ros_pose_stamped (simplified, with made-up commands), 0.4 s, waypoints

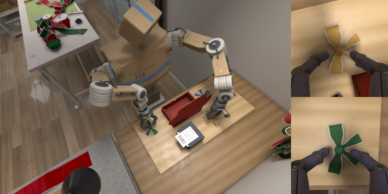R 367 -163 926, 31 -1 -95, -4 -100 0, 40, tips 0 -28 146, 0 28 146. L 532 213 927, 9 -10 -99, -18 -98 8, 39, tips 0 28 146, 0 -28 147. Base. Camera 684 -259 1827, -50 17 -85, 50 86 -12
right_pose: {position: {x: 0.3669, y: -0.1627, z: 0.9258}, orientation: {x: 0.988, y: -0.019, z: 0.156, w: 0.004}}
right_gripper: {position: 0.0397}
right_thumb: {thumb_x: 0.0000, thumb_y: -0.0284, thumb_z: 0.1459}
right_index: {index_x: 0.0000, index_y: 0.0278, index_z: 0.1464}
left_pose: {position: {x: 0.5323, y: 0.2125, z: 0.9269}, orientation: {x: 0.994, y: -0.088, z: 0.050, w: 0.047}}
left_gripper: {position: 0.0389}
left_thumb: {thumb_x: 0.0000, thumb_y: 0.0278, thumb_z: 0.1463}
left_index: {index_x: 0.0000, index_y: -0.0276, index_z: 0.1466}
base: {forward: 0.0000, left: 0.0000, turn_left: 0.000}

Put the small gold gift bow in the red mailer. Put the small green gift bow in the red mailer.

right_pose: {position: {x: 0.3681, y: -0.1625, z: 0.9136}, orientation: {x: 0.988, y: -0.018, z: 0.156, w: 0.004}}
right_gripper: {position: 0.0252}
right_thumb: {thumb_x: 0.0000, thumb_y: -0.0202, thumb_z: 0.1459}
right_index: {index_x: 0.0000, index_y: 0.0201, index_z: 0.1464}
left_pose: {position: {x: 0.5333, y: 0.2128, z: 0.9147}, orientation: {x: 0.994, y: -0.086, z: 0.049, w: 0.048}}
left_gripper: {position: 0.0228}
left_thumb: {thumb_x: 0.0000, thumb_y: 0.0179, thumb_z: 0.1463}
left_index: {index_x: 0.0000, index_y: -0.0199, index_z: 0.1466}
base: {forward: 0.0002, left: 0.0001, turn_left: 0.000}
